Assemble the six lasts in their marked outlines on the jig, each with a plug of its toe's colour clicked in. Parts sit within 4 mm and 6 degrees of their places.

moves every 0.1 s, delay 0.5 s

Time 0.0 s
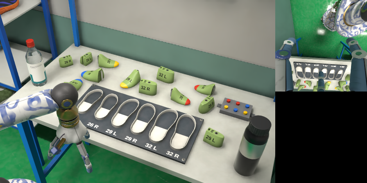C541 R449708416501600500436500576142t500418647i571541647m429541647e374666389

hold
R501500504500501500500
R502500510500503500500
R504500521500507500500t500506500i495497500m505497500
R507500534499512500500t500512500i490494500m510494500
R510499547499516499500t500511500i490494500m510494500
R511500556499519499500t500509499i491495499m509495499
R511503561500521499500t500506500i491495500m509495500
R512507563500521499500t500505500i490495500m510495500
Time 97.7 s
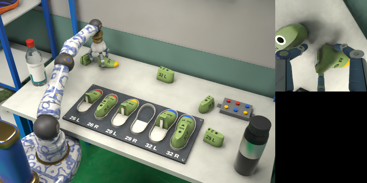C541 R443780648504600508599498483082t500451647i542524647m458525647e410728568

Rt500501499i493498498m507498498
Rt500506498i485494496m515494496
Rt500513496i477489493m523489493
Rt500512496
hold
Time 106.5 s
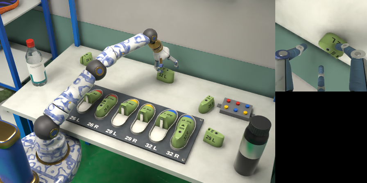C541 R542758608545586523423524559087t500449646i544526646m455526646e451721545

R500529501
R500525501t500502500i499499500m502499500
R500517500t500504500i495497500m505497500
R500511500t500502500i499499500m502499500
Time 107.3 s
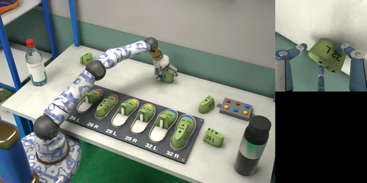C541 R542773609542588522422523558086t500449646i544526646m455526646e450723547

Rt500512500i490494500m510494500
Rt500504500i494497500m506497500
R500500500t500506499i489494498m511494498
Rt500511497i481490495m519490495
Rt500513496i479489494m520489494
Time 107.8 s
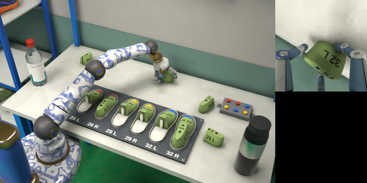C541 R542776609542588522422524558082t500451646i543525646m458524646e450723547

Rt500512497i481491495
Ri482493496m520491495
hold
Ri482494496
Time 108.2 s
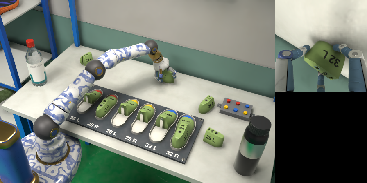C541 R542776609542588522422524558071t500458646i539521647m462521647e450723547

hold
R500496500500500500500
R500490499
R500478493501503500500
R497465483501507501500i483496496m520488494
R494456470500512503500i485498496
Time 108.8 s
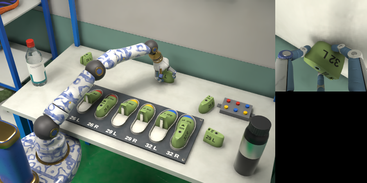C541 R542776609542588522422523558066t500460646i536519646m463520646e450723547

R491454457500516505500t500501500i492502498m510493497
R489460447499520506500t500504500i495496499m505498500e482468487
R488472441499523506500t500493503i512504504m487508505e478470488
R487484441498524505500
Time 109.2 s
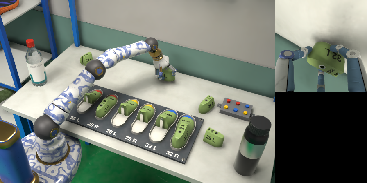C541 R542770607542588521423522560056t500465645i531515645m466520646e450721546

R491494460499516503500
Rm496503501
R500501499
hold
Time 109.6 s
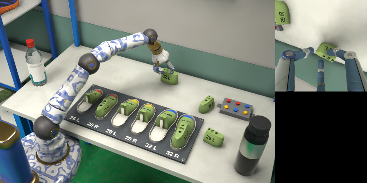C541 R538753588540591511439518577036t500470644i521514643m479511643e445709541

R500500499499500500500
hold
hold
R495500504
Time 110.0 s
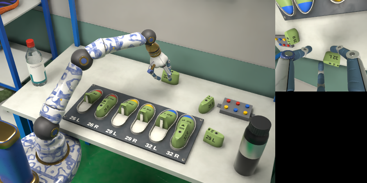C541 R536750575539592504453516587058t500463646i532518646m468518646e438701538

R488500509501500501500t500497500i503501500m497502500
R476499517502501502500t500494500i505503500m495503500
R466499524502501502500m495503500
R456499531502501503500
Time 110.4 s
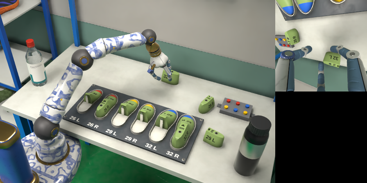C541 R536751575538592503453517587058t500463647i532519646m468518647e439701538

R450500536502501504500
R448500538502502504500
R448499538503502504500e474497509
R448500538503501504500
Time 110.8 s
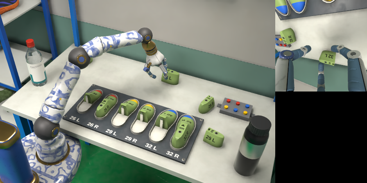C541 R529750580537593504453515587065t500459647i535520646m465520647e435700539

R448500538502501504500
R448500538502501504500
R448500538503501504500
R448500538503501504500
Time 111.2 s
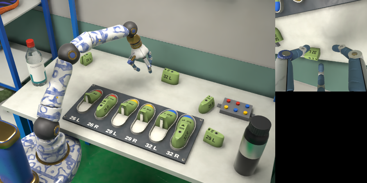C541 R508750595533594506455510589070t500457646i537521646m463521647e424696541

R448500538503501504500
R448500539503501504500e485512516
R448500538502502504500
R448500538502502504500
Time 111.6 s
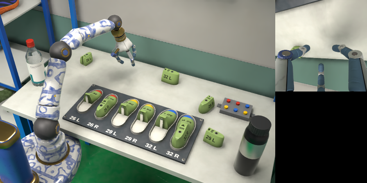C541 R488750609529595509456505590070t500457646i537521646m463521647e414696545

R449501538503501504500
R448508539503501505500
R449517538503501505500
R454528534503501504500
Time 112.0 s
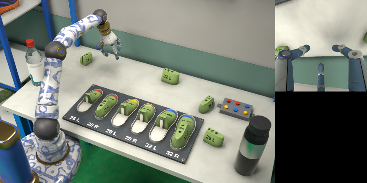C541 R463751627523596513458498591070t500457646i537521646m463521647e407699549

R461533529502501503500
R472528521
R484519513501500502500
R492508506
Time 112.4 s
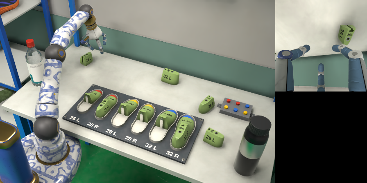C541 R440753643518597515460493591070t500457646i537521646m463521647e404708558

R498502502
R501500500501500500500
hold
hold
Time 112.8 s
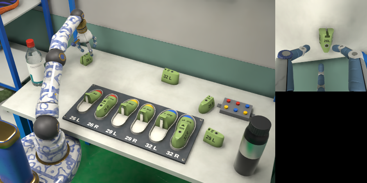C541 R426765654515598516462490592070t500457646i537521646m463522647e401719565

R499507501
R497514501
R496521501
R496523501
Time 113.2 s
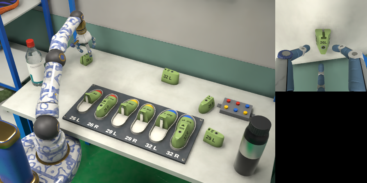C541 R424766655514597518462489592070t500457646i537521646m463522647e401720566

R498523501500499500500
R499519500m501500500e491501500
R500514500t500504499i495497499m505497499
R500509500t500502500i499499500m501499500
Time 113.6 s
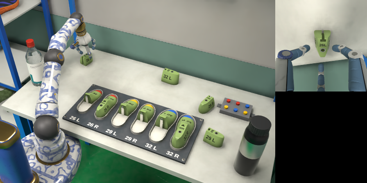C541 R424770655514597518462489592070t500457646i537521646m463522647e399720565

Rt500505499i494497499m506497499
Rt500499501i501501501m499501501
hold
Rt500504501i497498501m503498501
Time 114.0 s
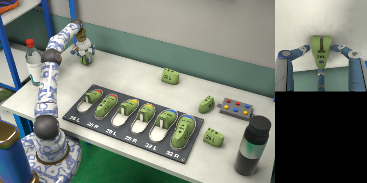C541 R423779656514597518461489591069t500457646i537521646m463522647e396720565

Rt500511500i491495500
Rt500508500i494496500m505497500
Rt500500499i500499500m505497500
Rt500505498i494495498m506496498
Rt500513496i485489495m515491495
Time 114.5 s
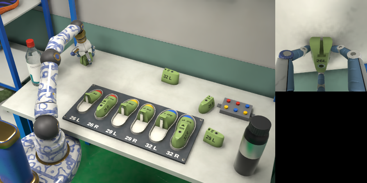C541 R423781656514597518461489591064t500459647i534520647m466520647e395720565

Rt500521494i476485490m522488491
Rt500522493i474484489m523487490
hold
Rt500520493
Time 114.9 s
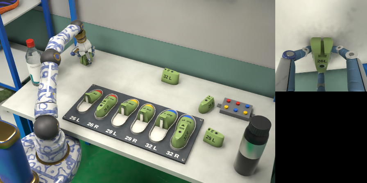C541 R423781656514597518461489591057t500464647i531520647m468518647e395720565

hold
hold
R500494499500501500500
R500485497500502500500
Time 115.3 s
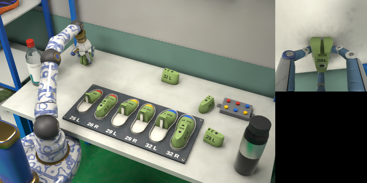C541 R423781656514597518461489591052t500466647i531519647m472517646e395720565

R501471491501507501500
R501461483501513503500i475483489m521488491
R502458472500521505500
R503462463499527507500
R503474457499532507500
R503486454499534507500
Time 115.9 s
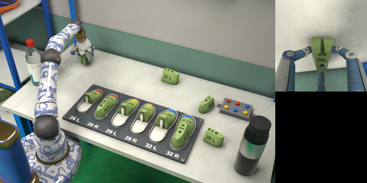C541 R423778655514597518462489592052t500466647i530519647m472516646e395719565

R502494454498535507500i476482488m521489491e484474473
R503498453498536506500e486478474
R503500453497536505500e488480474
R504500453497536505500e491482475
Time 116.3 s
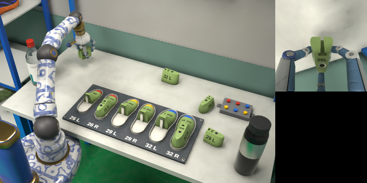C541 R424762645512598515489486599052t500466647i531519647m472516646e393708558

R503500454496536505500
R503500454496536504500
R503499453496536503500
R503499453495535502500
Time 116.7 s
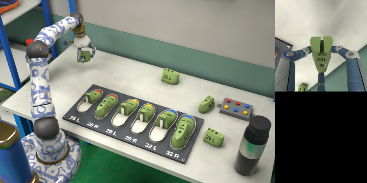C541 R425759626508599509539489591052t500466647i531518647m473517646e387696545

R503500454494535502500
R503500454494536501500e495490477
R503500453494536501500e495491477
R503500453494536500500e496492476
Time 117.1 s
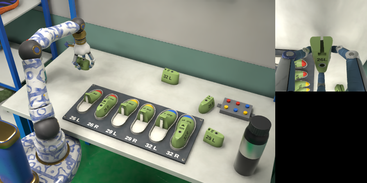C541 R426759606503600502580496560052t500466647i531518647m473517646e384688534

R503500454494535500500e495494478
R503500454493535499500e490497482
R503499454492535498500e482501489
R502499454492535498500
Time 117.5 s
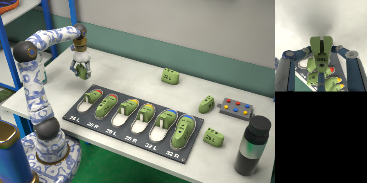C541 R428759586500600495599501513052t500466647i531518647m473517646e383682523

R502499460493531497500t501520493m519488492
R502500466494527497500
R501501475495519498500
R501501484496512499500
